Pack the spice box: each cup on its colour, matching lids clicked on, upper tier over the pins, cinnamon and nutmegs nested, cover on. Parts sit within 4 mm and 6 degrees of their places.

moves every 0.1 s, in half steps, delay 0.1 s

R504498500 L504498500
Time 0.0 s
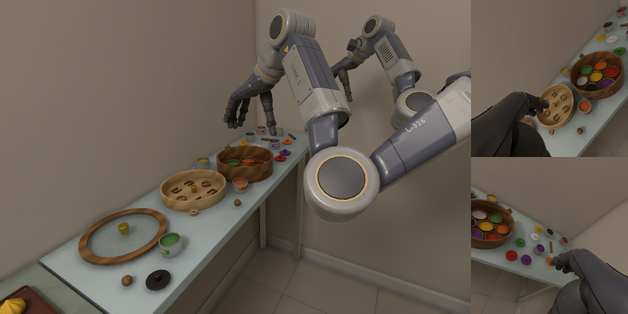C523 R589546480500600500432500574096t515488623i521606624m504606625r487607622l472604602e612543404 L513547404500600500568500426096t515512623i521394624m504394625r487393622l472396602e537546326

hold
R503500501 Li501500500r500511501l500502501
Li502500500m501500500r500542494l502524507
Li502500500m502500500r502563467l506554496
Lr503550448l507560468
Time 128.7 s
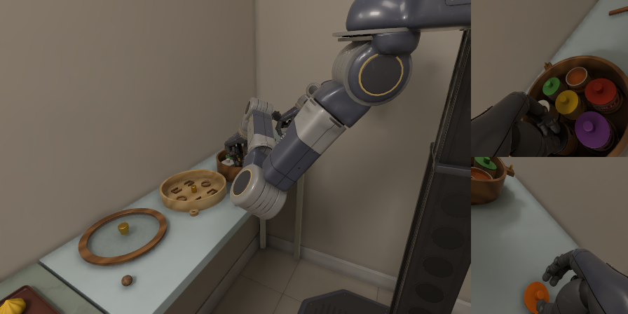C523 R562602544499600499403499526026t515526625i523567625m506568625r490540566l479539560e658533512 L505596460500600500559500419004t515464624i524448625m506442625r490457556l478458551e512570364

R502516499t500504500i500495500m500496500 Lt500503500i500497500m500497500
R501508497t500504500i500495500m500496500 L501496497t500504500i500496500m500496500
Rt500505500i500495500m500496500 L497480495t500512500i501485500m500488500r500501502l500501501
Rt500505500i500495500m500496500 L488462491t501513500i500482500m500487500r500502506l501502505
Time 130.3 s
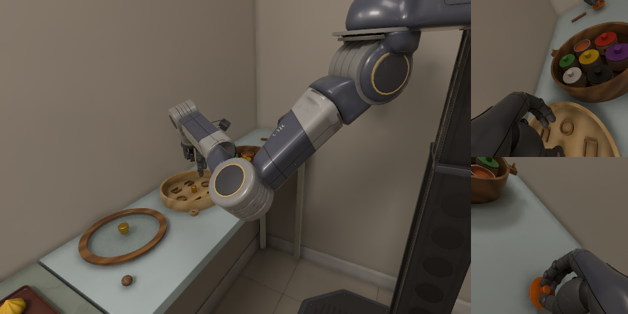C523 R560602541499600500403499526006t515536624i524557625m506557624r490540561l479540555e658534512 L470592440500600500502500400036t515479624i524428625m506427625r490460566l479461559e503558348

R435462429t502516495i498491497l500500498 L479516484
R434466427t502516494r500501498l500501498 L494504494501502502500
R433470425i497490496r500501498l500501498e437502530 L501500497
R432472426t502517494m500492497
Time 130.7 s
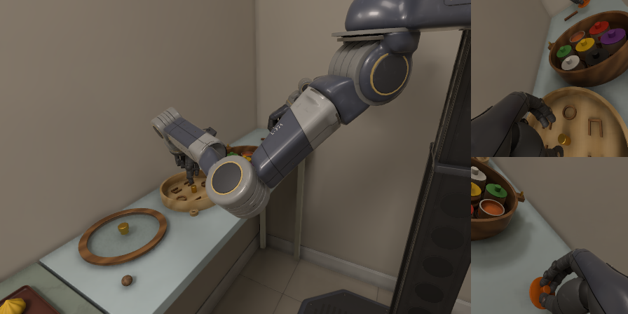C523 R546594527500600500403500526006t515536624i524557625m506557625r490540558l479540553e650531518 L464595437500600500495500400036t515479624i524428625m506427625r490460566l479461559e502558348

R432476426m500492496r499501499l500501499
R431478425i498489496l500501499
R431478425t502518493r500501499e405504520
R432480424
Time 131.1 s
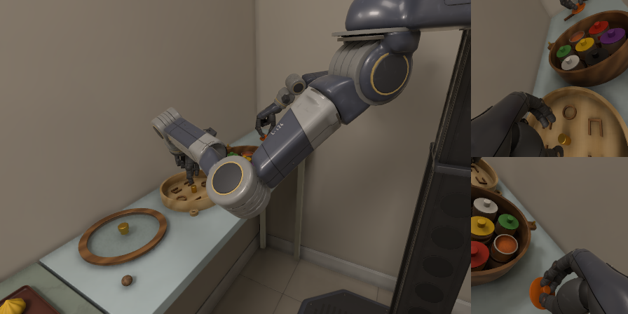C523 R533589514500600500403500526006t515536624i523557625m506557625r490541557l478541551e633533523 L464595437500600500495500400036t515479624i524428625m506427625r490460566l479461559e502558348

R433484425500500500500t503519493r500502499
R436492431i498488496
R451506448m499491496e424510493
R471522466t502520492i497488495e454510492
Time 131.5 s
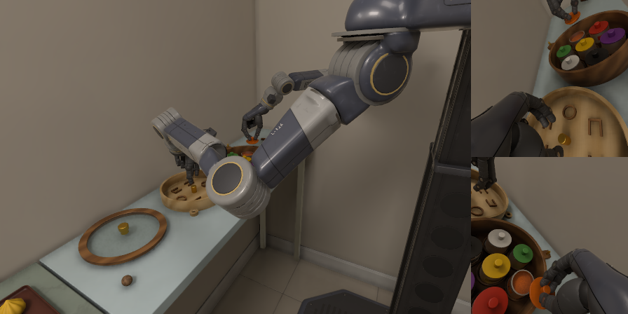C523 R516586496500600500403500526005t515536624i524557626m506557625r490543556l478542551e612535525 L464596437500600500495500400036t515479624i524428625m506427625r490460566l479461559e503558348

R488536484
R500540496
R504526500
hold
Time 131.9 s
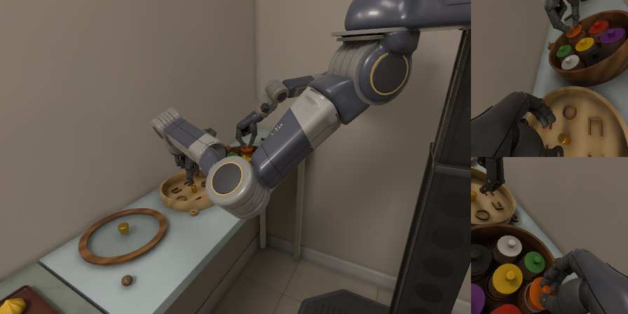C523 R512592491500600500403500526005t515536624i524557625m505556625r490543556l478542551e607538523 L464596437500600500495500400036t515479624i524428625m506427625r490460566l479461559e503558348

hold
L502498499
hold
R502502499
R503504498
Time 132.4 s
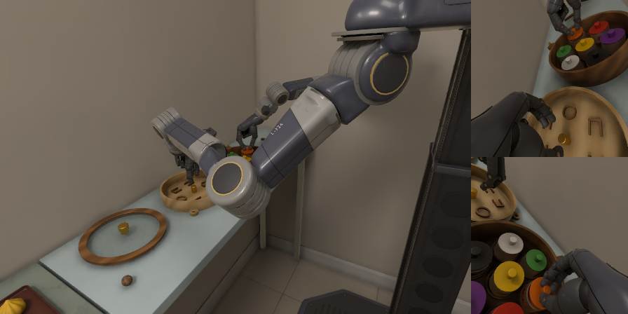C523 R512594491500600500403500526005t515537624i524557625m505556625r490543556l478542551e607539523 L464595437500600500495500400036t515479624i524428625m506427625r490460566l479461559e503558348

R503508498
R502510499
R502510499
R502510499
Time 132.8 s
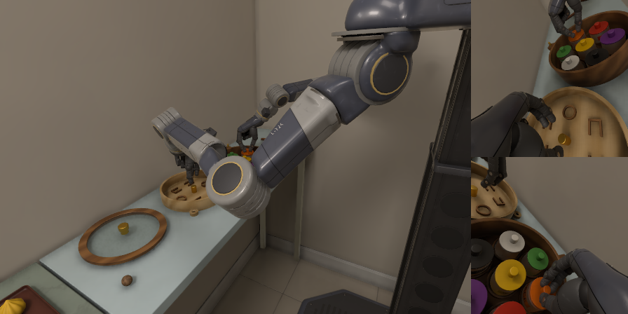C523 R512595491500600500403500526005t515537624i524557625m505556625r490543556l478542551e607540523 L464595437500600500495500400036t515479624i524428625m506427625r490460566l479461559e503558348

R502510499
R504512500
R503518501501500497500
R502522499
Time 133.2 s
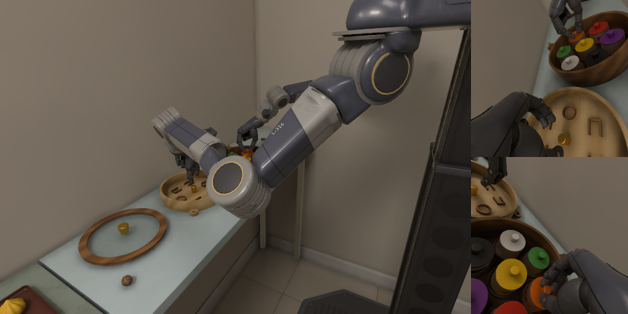C523 R512596491499600500403499526005t515537624i523557625m505556625r490543556l478542551e608541522 L464595437500600500495500400036t515479624i524428625m506427625r490460566l479461559e503558348

R503526501i498490496
R504530500
R504534500
R503540501
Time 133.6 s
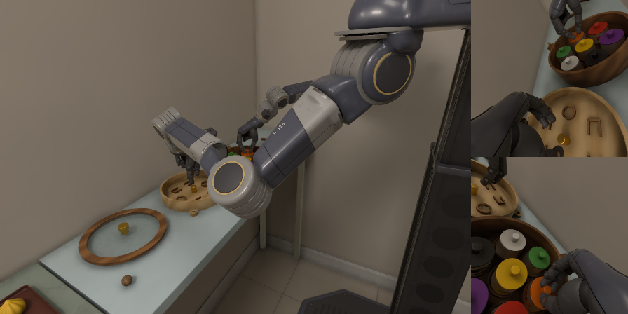C523 R512597491499600501403499526005t515536624i523557625m505556624r490543556l478542551e607542522 L465595436500600500495500400036t515479624i524428625m506427625r490460566l479461559e502558348

R498502501500500500500
R503502501499500498500
R500502500500500500500
hold
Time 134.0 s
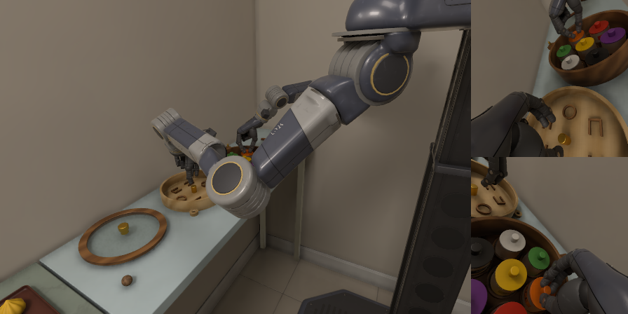C523 R512597491500600500403500526005t515536624i523557625m505556624r490543556l478542551e607542522 L464596437500600500495500400036t515479624i524428625m506427625r490460566l479461559e502558348

hold
hold
R503502498t502519493i498491497m500494497 L502518499t500498500i500501500m500502500
R503500498t501509498i499496499m500497499 L502536499t500495500i500504500m500505500
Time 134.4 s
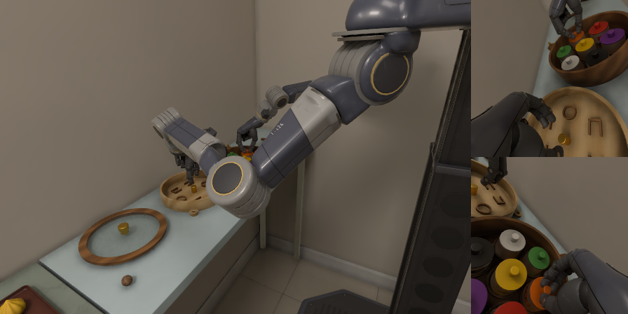C523 R512597491500600500403500526005t515536624i523557625m505556624r490543556l478542551e607542522 L464596437500600500495500400036t515479624i524428625m506427625r490460566l479461559e502558348

Rt500499500i500501500m500501500 L503544501t500495500m500505500
R503500498t500498500i500501500m500501500 L502540499t500495500i500504500m500505500
Rt500497500i500502500m500502500 L502526499t500496500i500504500m500505500
R503496498t500496500i500503500m500503500 L502512499t500496500i500504500m500505500
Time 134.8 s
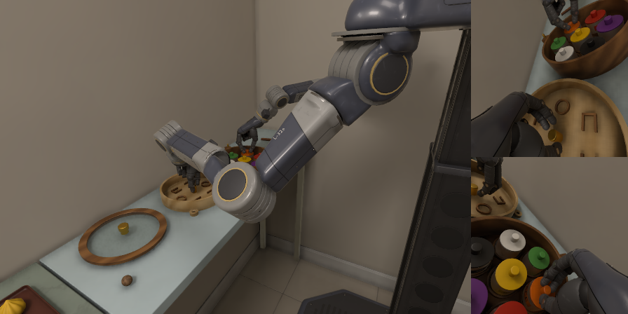C523 R512597491500600500403500526008t514535624i524559625m505558625r490543556l478542551e607542522 L464604437500600500495500400026t515474624i524432625m506433625r490460566l479461559e505561349

R503480498t500490500i500510500m500511500r500499502l500499501 Lt500496500i500504500m500505500
R504462502t501490500i500513499m501514500r500498506l501498505 Lt500496500i500504500m500505500
R510462522500502500500i500509500m501509500r500499504l500499504e512472512 Lt500496500i500504500m500506500
R521474543500506500500i500503500r500497504l501498504 Lt500501500i500504500m500506500
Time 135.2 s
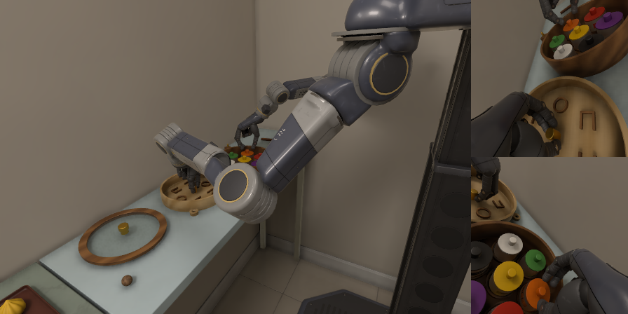C523 R512593491500600500403500526026t515526624i524568625m505568625r490542558l478541553e608540523 L464606437500600500495500400016t515469624i524437625m506439626r490460566l479461559e506562349

R526486557500516500500r500498504l501498503 Li500504500m500500499
R529496562500528500500m500499500l501499503 Li500505500
R529502557500534500500 Li500505500
R524504549500536500500r500500502l500500501e515506498 Li500505500
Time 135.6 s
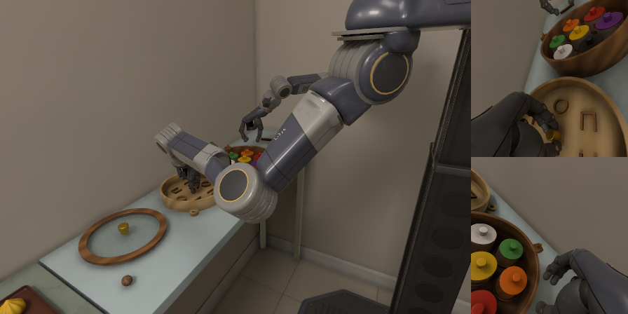C523 R518589505500600500409500541033t515523624i524571625m506571625r490539564l479538558e615538524 L464606437500600500495500400014t515471625i524443626m507440625r490460566l479461559e506562349

R522506545500536500500l500500501e508504498 Lt500494499i500501500m500502500
R523506547502536499500r500501501l500500501 Lt501489497i499502498m500504498r500500498l500500498
R523506547502536499500r500501501 Lt501488497i499503498r500500497
R522506545500536500500 Li499505498m499504498r500500497l501500497
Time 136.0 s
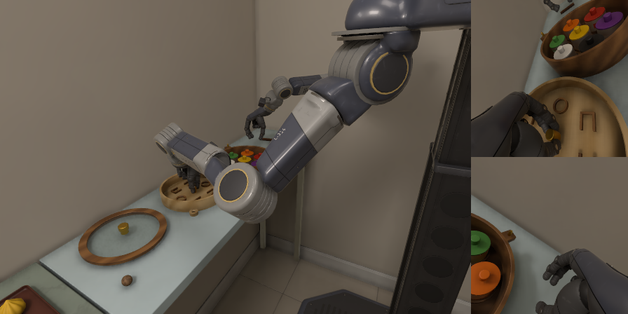C523 R523591515500600500423500564033t515523624i524571625m506570625r490540565l479539559e618540523 L464606437500600500495500400011t515468624i524443625m507441625r490460564l479461558e506562349

R523506547500536500500 Lt501489497i499506498m499505498r500500497
R523504547500538500500e499504498 L502494499t501487496i498507497m499507497r500500497l501499498
R522504545500538500500e497502499 L502474499m500506498r500500497l500500498
R522506545502536499500e497504499 L502450499t502487496m500507498r500500497l500500498
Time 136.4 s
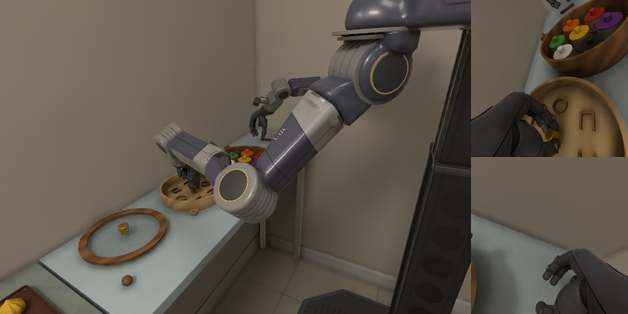C523 R527592525500600500444500583033t515523624i524571625m506570625r490540566l479539559e620542522 L464605437500600500495500400010t515468624i523444625m506441624r490460561l479460555e506562349

R523506544502534499500 L504430500t502485495i499508497l500500498
R523504544500536500500 L510420506t502486496i499507498m500507497r500499498l500499498
R523504547500536500500 L530426524500494500500t502484495i498508497m500508496l500499498e478474506
R523506547500536500500 L554440545500488500500t502482494i498509497m499509496r500499498e482482513
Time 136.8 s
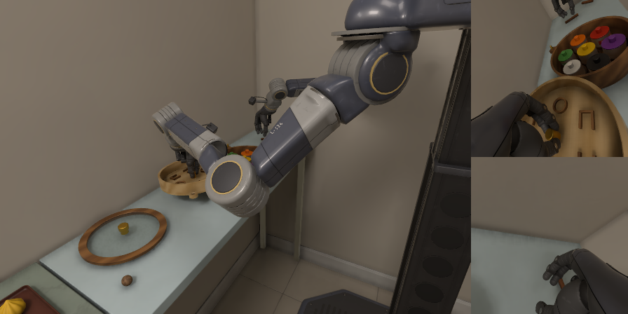C523 R532593536500600500468500595033t515523624i524571625m506570625r490540566l479539559e619544522 L466590438500600500496500400010t515467624i524444625m506441625r490460558l479460553e502557348

R523508547500536500500 L571458558500482500500t502481494r499499499l500499499e489492525
R523508547500536500500 L577468564500478500500l500499499e492498535
R524510549500536500500 L579478565500476500500i498509496m500510495r499498499e495502542
R525514550502534499500 L579482565500474500500e493500551
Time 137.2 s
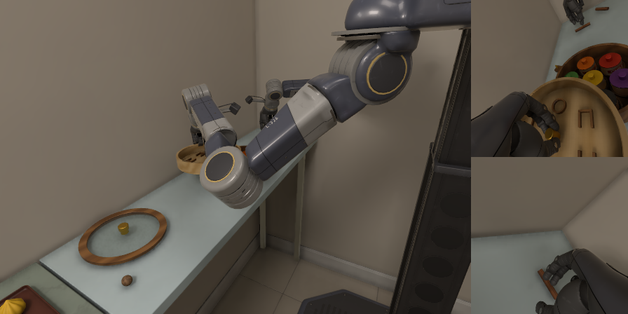C523 R537595546500600499495501600033t515523624i524571625m506570625r490540566l479539559e618545521 L481582451500600500510500401009t515466624i524444625m505441625r490459557l478458551e500555353

R523520547502524499500 L580486567502474499500e493498560
R519522540501512502500 L580488567502474499500
R513514522 L578494566500474500500
L576502562500476500500
